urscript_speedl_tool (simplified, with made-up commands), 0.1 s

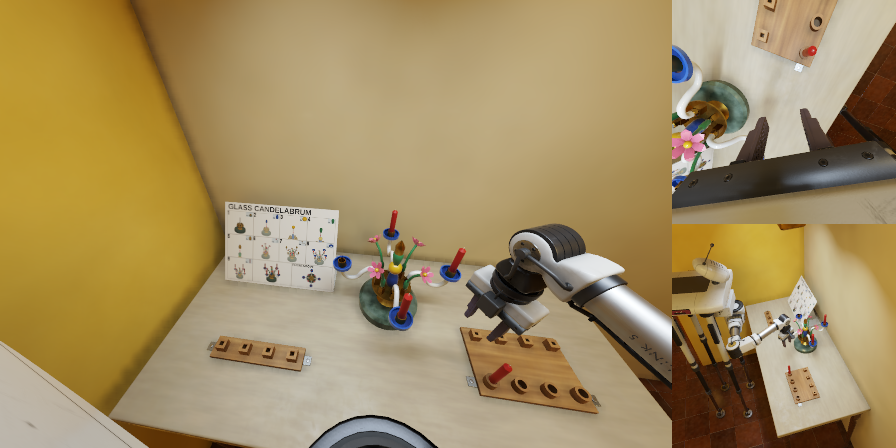R 307 455 243, 0 100 2, 41 2 -91, 45. Base. Camera 1485, 0 62 79, 100 0 0

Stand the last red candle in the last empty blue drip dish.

speedl(in_tool([0.157, 0.156, 0.136, 0.00, 0.00, 0.00]), a=5)
rq_move(151)
set_base([0.000, 0.000, 0.00])
